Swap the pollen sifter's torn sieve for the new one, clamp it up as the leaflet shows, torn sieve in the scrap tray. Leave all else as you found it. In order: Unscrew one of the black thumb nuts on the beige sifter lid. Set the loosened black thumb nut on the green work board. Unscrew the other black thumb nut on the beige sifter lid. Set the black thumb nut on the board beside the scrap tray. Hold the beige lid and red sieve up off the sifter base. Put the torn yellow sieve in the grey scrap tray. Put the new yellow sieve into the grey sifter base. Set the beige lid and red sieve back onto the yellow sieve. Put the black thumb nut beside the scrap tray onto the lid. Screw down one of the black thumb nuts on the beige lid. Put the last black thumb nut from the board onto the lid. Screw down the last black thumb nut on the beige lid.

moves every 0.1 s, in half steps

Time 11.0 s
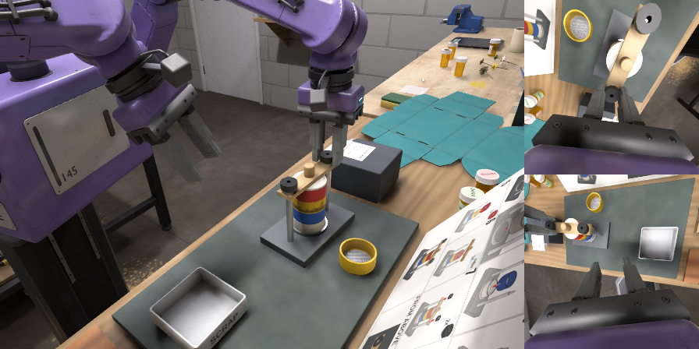C532 R477563357542591505459523412040e389507300 L525579384500600500409500542026e458505431

L500496500500360500500
L500496500500366500500
L500496500500402500500
hold
L500496500500480500500
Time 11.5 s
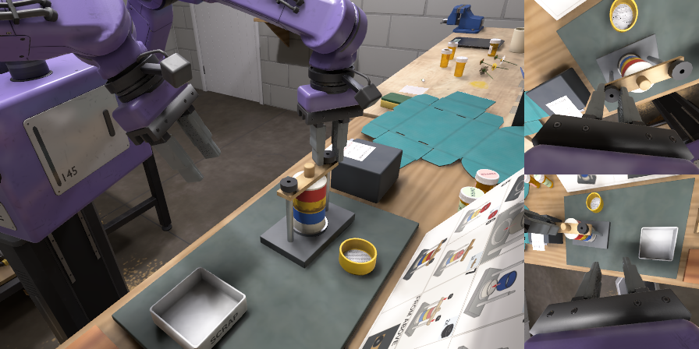C532 R477563357542591505459523412040e389507300 L525579384500600500404500473026e455506427

hold
hold
hold
L500496500500500500510
L500496500500500500509
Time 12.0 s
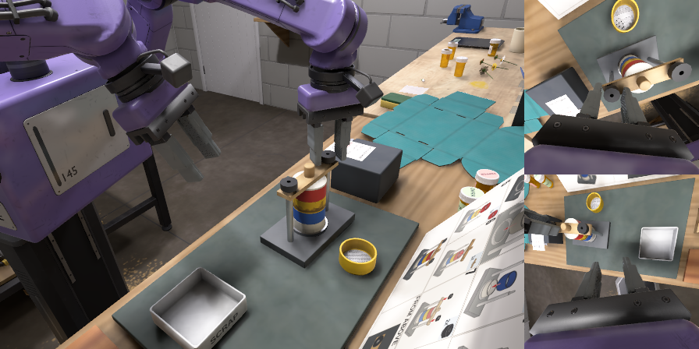C532 R477563357542591505459523412040e389507300 L525578384500600500404500472036e455506427

hold
hold
L500502500500524500500
L500500500500568500500
L500500500500610500500
L500500500500636500500e530494539
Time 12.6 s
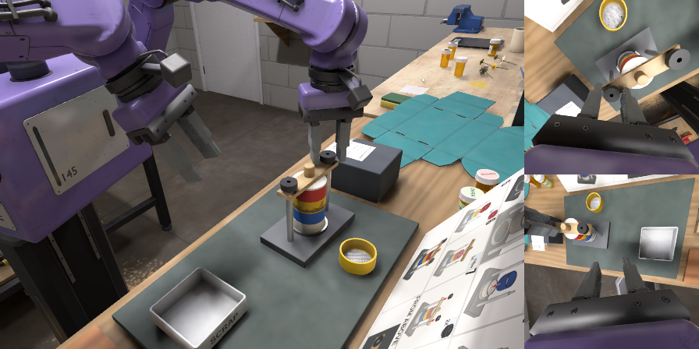C532 R477563357542591505459524412040e389507300 L525578384500600500400500499035e456505429

L500500502500646500500
L500500502500648500500
L500500502500648500500
L500500500500648500500
L500500500500648500500
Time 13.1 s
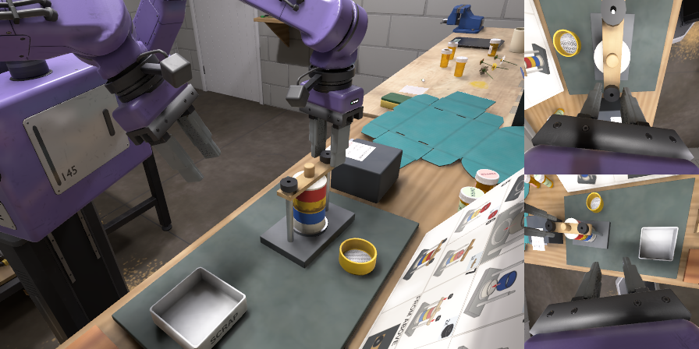C532 R477563357542591505459524412040e389506300 L525578384500600500447500585035e463505437

L500500500500648500500
L500498500500648500500e538516544
L500498500500648500500
L500500500500648500500
L500500500498646500500
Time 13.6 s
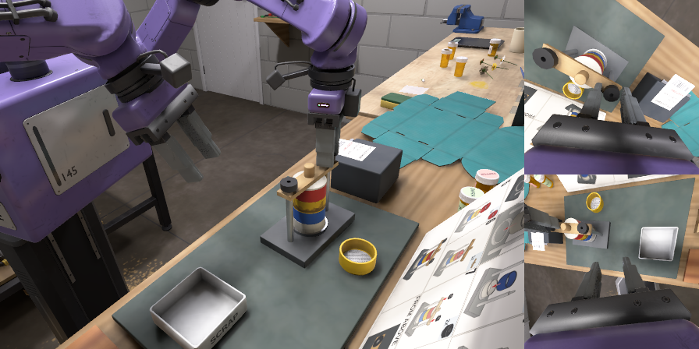C532 R477563357542591505459523412040e389507300 L525578384500600500545500589035e470508445

L500500500500646500500
L500500500500648500500e537530536
L500500500500648500500
L500500500500648500500
L500500500500648500500
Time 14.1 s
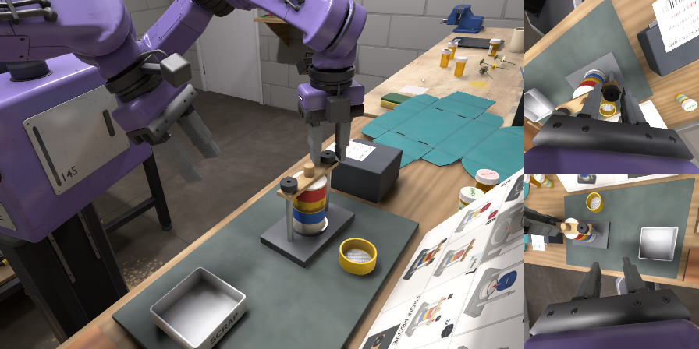C532 R477563357542591505459523412040e389507300 L525578384500600500600500508035e477514452

L500498500500648500500e533538525
L500500500500648500500
L500500500500646500500
L500500500500646500500
L500500500498646500500e527542517
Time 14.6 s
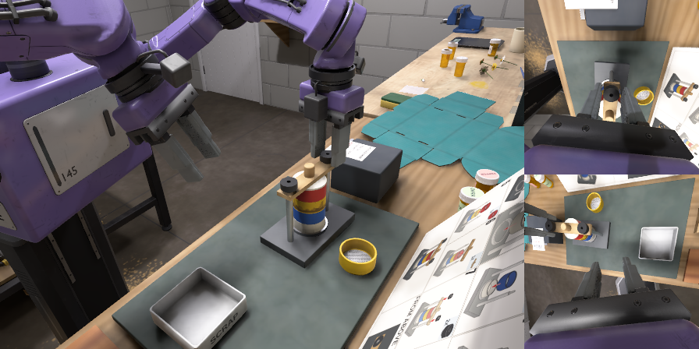C532 R477563357542591505459523412040e389507300 L525578384500600500558500419035e483521456

L500500500498648500500
L500500500498648500500
L500500500500648500500e522544511
L500500500500648500500
L500500500500622500500
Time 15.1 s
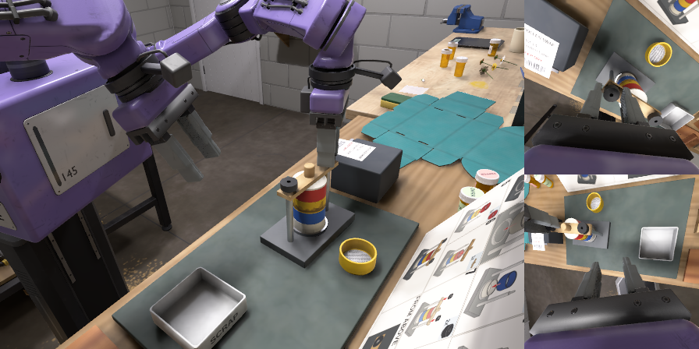C532 R477563357542591505459523412040e389507300 L525578384500600500460500408035e488529459

L500500500500580500500
hold
hold
L500500500500502500484
L500500500
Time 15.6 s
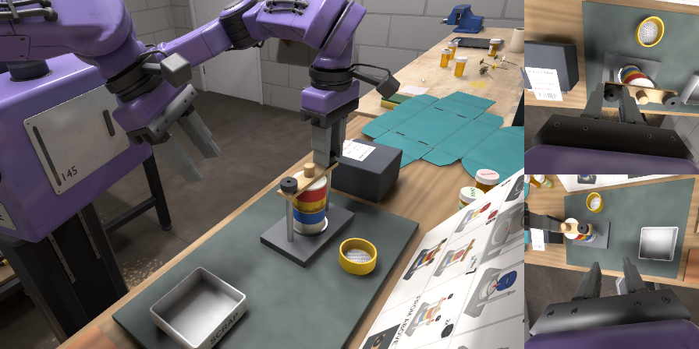C532 R477563357542591505459523412040e389507300 L525578384500600500431500428026e489532459

hold
hold
L500500500500474500492
L500500500500430500500e492484500
L500500500500386500500
L500500500500362500500
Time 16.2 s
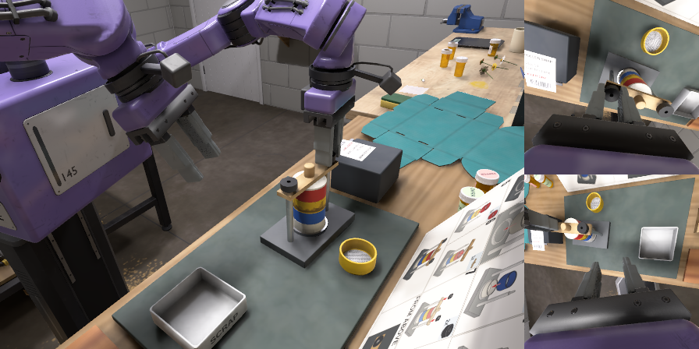C532 R477563357542591505459523412040e389507300 L525578384500600500454500411026e488530459

L500500500500352500500e480458493
L500500500500352500500
L500500500500350500500
L500500500502350500500e475460485
L500500500502350500500
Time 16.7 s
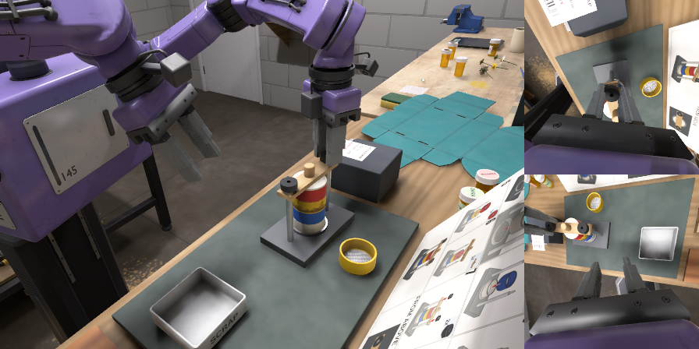C532 R477563357542591505459523412040e390506300 L525578384500600499553500415026e483521457

L500500500502350500500
L500500500502350500500
L500500500502350500500e469466475
L500500500502350502500
L500500500500350502500
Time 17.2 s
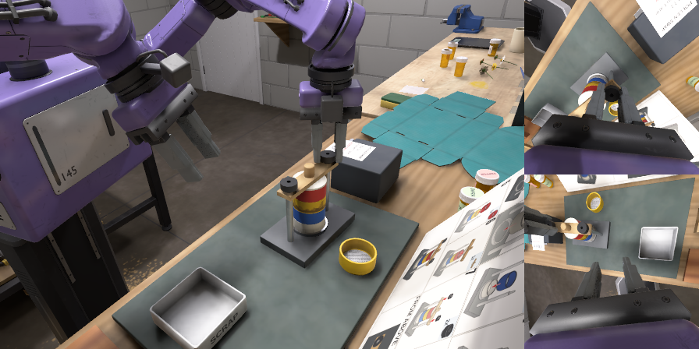C532 R477563357542591505459523412040e389506300 L525578384500600500600500503026e477514453

L500500500500350502500
L500500500500350500500
L500500500500350500500e465476465
L500500500500350500500
L502500500500350502500
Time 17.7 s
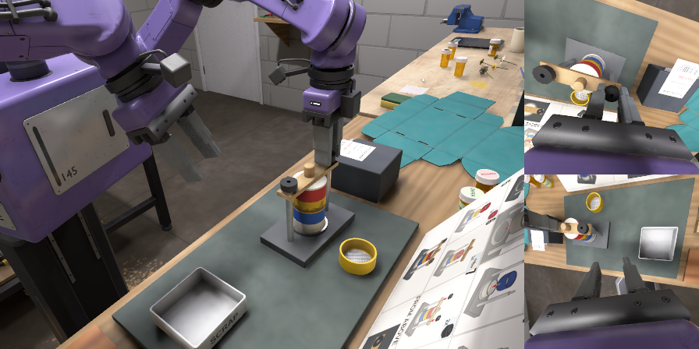C532 R477563357542591505459523412040e389507300 L525578384500600500548500588026e470508446

L502500500500350502500
L502500500500350502500
L502500500502350500500
L502500500502350500500
L502500500502350500500e470494461
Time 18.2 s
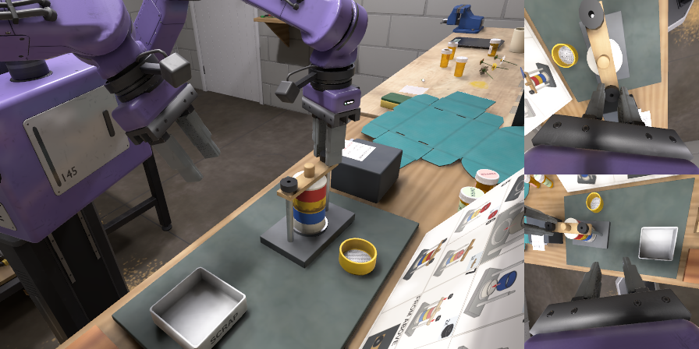C532 R477563357542591505459523412040e389507300 L525578384500600499448500586026e462505437

L502498500502350500500
L502498500502350500500
L502498502502350500500
L500498502502350500500
L500498502502376500500
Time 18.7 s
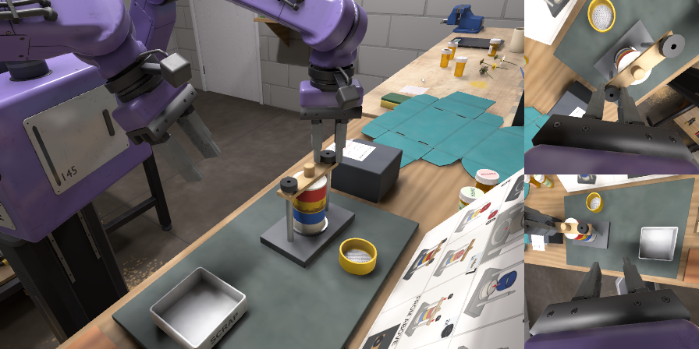C532 R477563357542591505459523412040e389506300 L525578384500600499400500498026e456505429

L500498502502420500500
hold
hold
hold
hold
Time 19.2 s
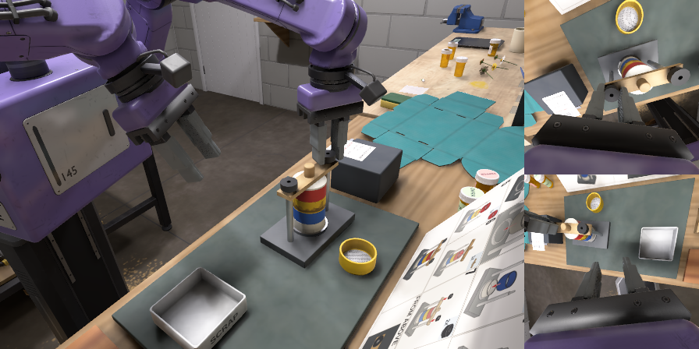C532 R477563357542591505459523412040e389506300 L525578384500600499407500464026e455505427

L500498500500500500510
L500498500500500500509
hold
hold
L500502500502508500500
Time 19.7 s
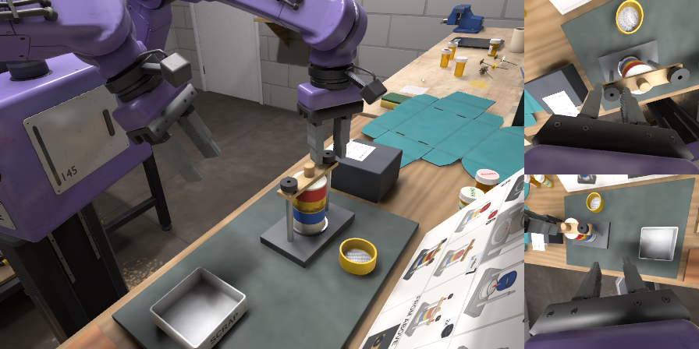C532 R477563357542591505459523412040e389506300 L525578384500600499407500464035e455505427

L500502500502546500500
L500502502500590500500
L500500502500626500500
L500500502500642500500
L500500500500646500500
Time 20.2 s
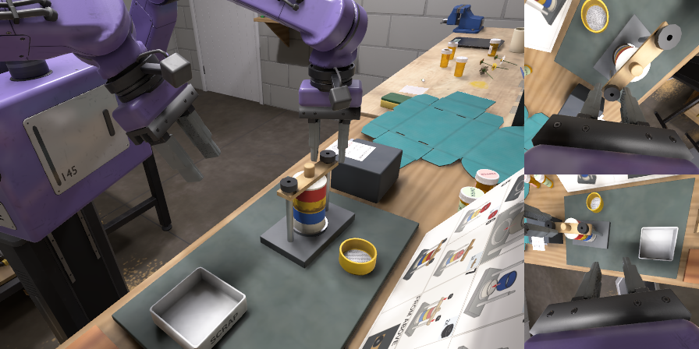C532 R477563357542591505459523412040e389506300 L525578384500600500405500530035e457505431

L500500500500648500500
L500500500500648500500e536504546
L500500500500648500500
L500500500500648500500
L500500500500648500500
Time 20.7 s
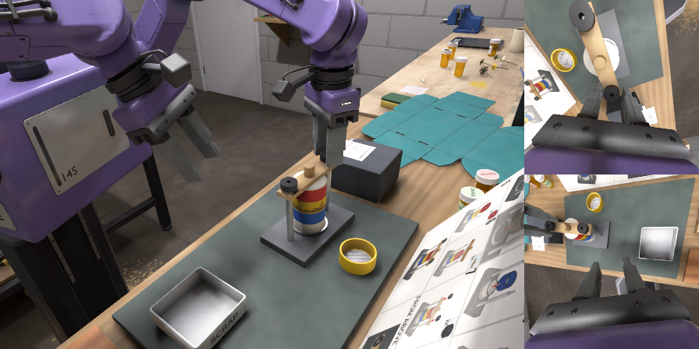C532 R477563357542591505459523412040e389507300 L525578384500600500477500597035e464505439

L500500500500648500500
R500500500 L498500500500648500500
L498500500500648500500e540522540
L500500500500646500500
L500500500500646500500
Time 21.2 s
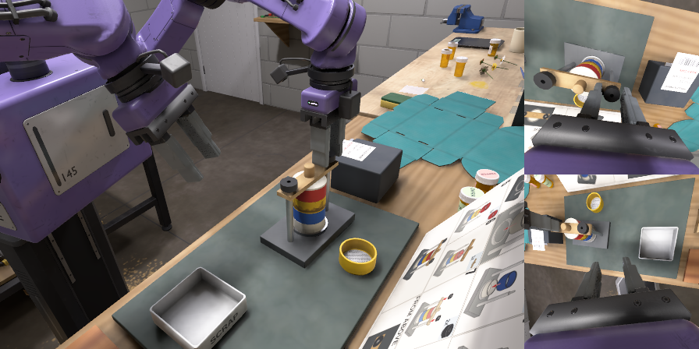C532 R477563357542591505459524412040e389507300 L525578384500600500572500570035e471509447

L502500500500646500500
L500500500500648500500
L500500500500648500500e537534530
L500500500500648500500
L500500500500648500500
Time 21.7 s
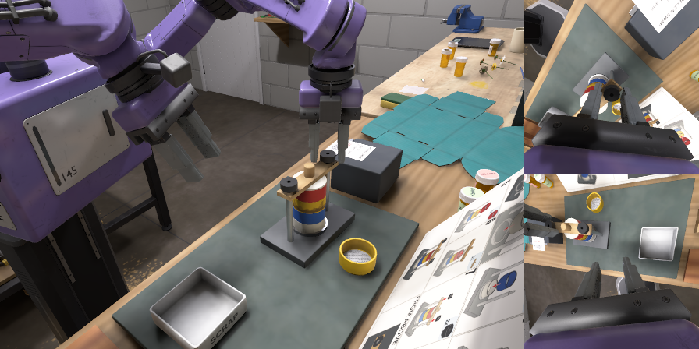C532 R477563357542591505459524412040e389506300 L525578384500600500597500475035e478515453

L500500500500648500500
L500500500500648500500e531542521
L500500500500648500500
L500500502498646500500
L500500502498646500500
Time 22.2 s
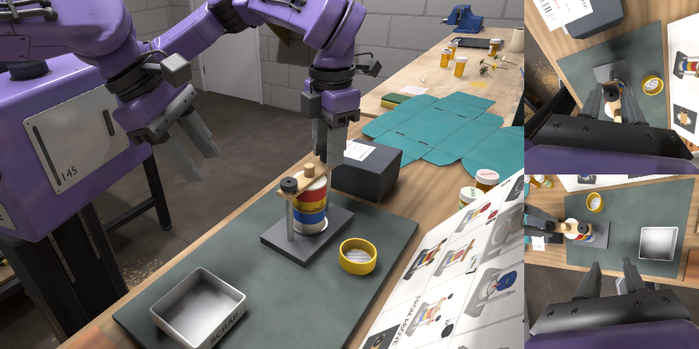C532 R477563357542591505459524412040e389506300 L525578384500600500528500404035e484523457

L500500500498648500500e523544513
L500500500500648500500
L500500500500640500500
L500502500500602500500
hold
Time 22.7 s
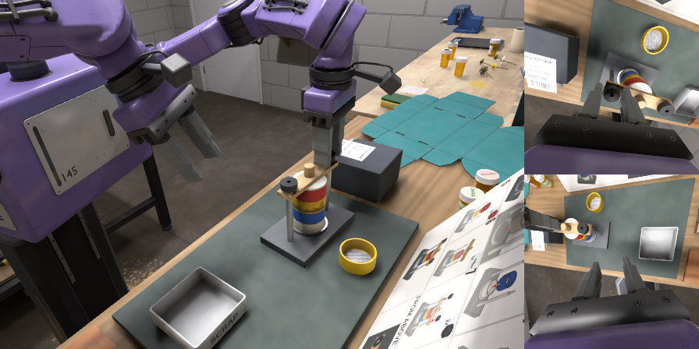C532 R477563357542591505459523412040e389507300 L525578384499600500441500419035e488530459

L500500500
L500500500500506500484
hold
L500500500500500500500
hold
L500500500500492498500
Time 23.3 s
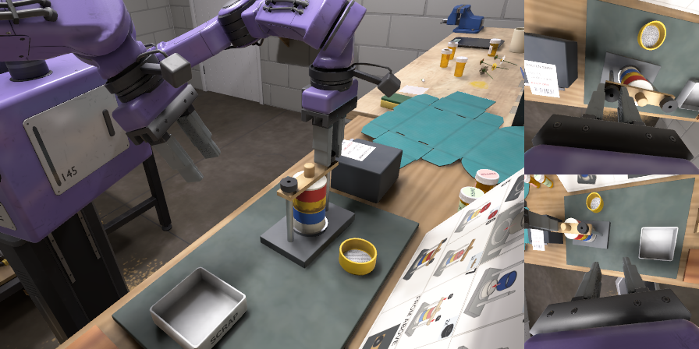C532 R477563357542591505459523412040e389507300 L525578384499600500437499422026e488531459

L500500500500454500492e496492500
L500500500500410500500
L500500500500372500500
L500500500500358500500e480460493
L500500500502352500500
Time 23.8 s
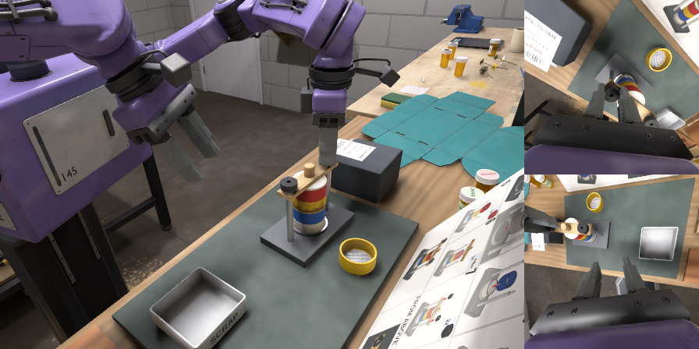C532 R477563357542591505459523412040e389507300 L525578384500600499490499400026e486527459

L500500500502352500500
L500500500502352500500e475460485
L500500500502352500500
L500500500502352500500
L500500500502352500500
